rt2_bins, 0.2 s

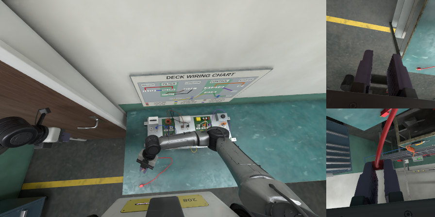R 132 107 172, -66 35 -67, -47 -88 -1, 13. L 300 450 337, 0 0 -100, 0 -100 0, 24. Base. Head -4 69. Camera 216 -4 851, 36 -2 -93, -6 -100 0

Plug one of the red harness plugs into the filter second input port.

0 141 120 135 119 112 178 255 128 128 128 128 128 128 190 128 128 128 128 128
